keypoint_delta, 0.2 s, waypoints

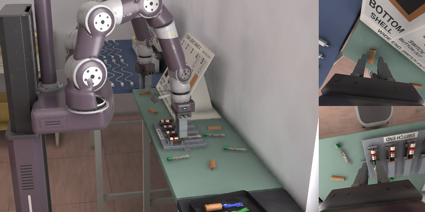R 80 666 1473, 5 100 1, -21 0 98, 25. L -63 690 2028, 0 100 0, 59 0 -81, 34. Base. Camera 722, 0 36 93, 100 0 0

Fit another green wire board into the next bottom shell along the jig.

R486498455500499499492500497 L500499499501501501501501501 B500500500
